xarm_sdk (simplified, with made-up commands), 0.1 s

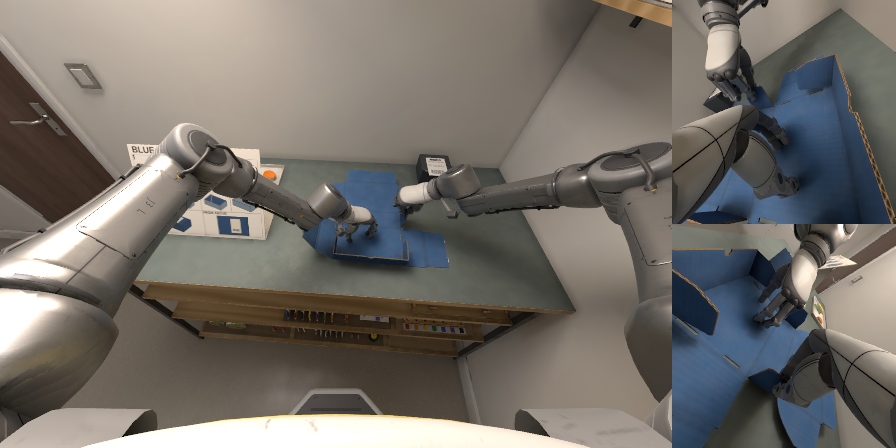R 714 -238 58, 31 -4 -95, 16 99 1, 0, tips 17 40 135, 20 54 135, 7 47 79, -11 43 71. L 634 -82 19, 0 0 -100, -37 93 0, 51, tips 13 -17 134, 26 -85 136, 7 -85 135, -11 -43 71. Base. Head 0 50. Camera 129 0 702, 64 0 -77, 0 -100 0
right.set_servo_cartesian([714.1, -237.7, 58.1, 179.4, 18.0, 170.9])
right.set_gripper_position(0)
right.move_thumb(16.8, 40.1, 134.8)
right.move_index(19.7, 53.8, 135.2)
right.move_middle(6.8, 47.3, 79.3)
right.move_ring(-10.8, 43.2, 70.6)
left.set_servo_cartesian([634.2, -81.5, 18.6, -180.0, 0.2, -158.0])
left.set_gripper_position(421)
left.move_thumb(13.1, -17.1, 134.3)
left.move_index(25.6, -84.8, 135.5)
left.move_middle(6.7, -84.6, 135.3)
left.move_ring(-10.6, -43.4, 71.4)
base.move(0.0, 0.0, 0.0)
head.move(0.0, 50.4)

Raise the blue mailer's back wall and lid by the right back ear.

right.set_servo_cartesian([715.0, -238.3, 56.0, 179.4, 17.8, 170.9])
right.move_thumb(21.8, 77.1, 115.8)
right.move_index(24.6, 22.3, 117.2)
right.move_middle(6.8, 47.2, 76.3)
right.move_ring(-10.8, 43.2, 67.6)
left.set_servo_cartesian([632.7, -79.7, 4.0, -180.6, 0.0, -158.1])
left.set_gripper_position(455)
left.move_thumb(13.1, -17.6, 134.1)
left.move_index(25.8, -88.3, 135.8)
left.move_middle(7.7, -90.6, 137.3)
left.move_ring(-10.7, -43.4, 70.7)
